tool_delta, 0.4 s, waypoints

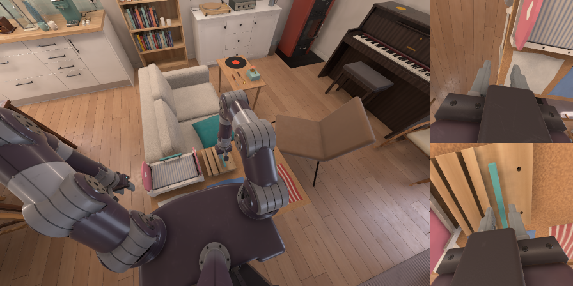R 52 857 429, 0 100 -1, 95 0 31, 28. L -415 712 176, 1 100 0, 95 -1 30, 39. Base. Camera 947, 0 85 52, 100 0 0

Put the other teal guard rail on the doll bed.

R508497534 L500500500 B500500500
